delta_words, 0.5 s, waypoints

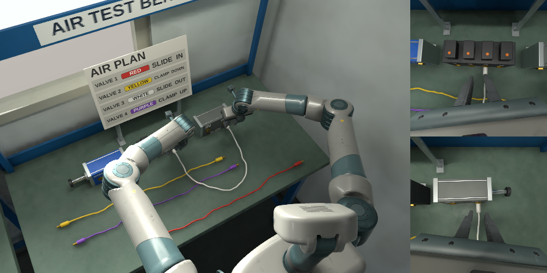R 184 1279 962, -10 96 27, 94 0 35, 34. L -72 1280 810, -19 96 21, 75 0 66, 30. Base. Camera 2235, 4 82 57, 100 -5 0

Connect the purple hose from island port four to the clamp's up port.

R right 6 up 24 near 59 cw 25 open 3 L left 98 up 25 near 118 tipnear 1 ccw 24 open 2 B500500500
